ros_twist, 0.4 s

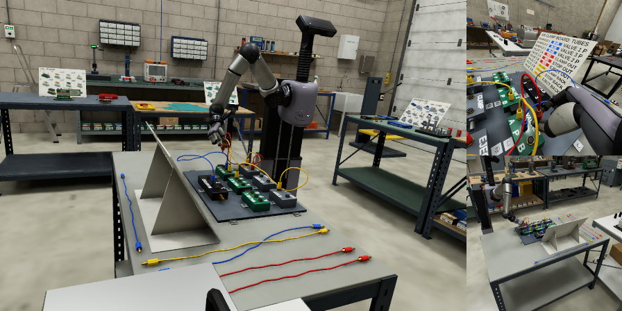R 279 -448 140, 48 41 -78, 64 -77 0, 3, tips 13 28 104, 13 50 105, 5 37 55, -8 35 48. Base. Camera 1590 -775 503, -92 27 -29, 25 96 8

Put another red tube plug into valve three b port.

twist: {linear: {x: 0.001, y: 0.005, z: -0.044}, angular: {x: 0.00, y: -0.02, z: -0.02}}
gripper: {position: 0.000}
thumb: {thumb_x: 0.000, thumb_y: 0.000, thumb_z: 0.000}
index: {index_x: 0.000, index_y: 0.000, index_z: 0.000}
middle: {middle_x: 0.000, middle_y: 0.000, middle_z: 0.000}
ring: {ring_x: 0.000, ring_y: 0.000, ring_z: 0.000}
cmd_vel: {linear: {x: 0.000, y: 0.000}, angular: {z: 0.000}}
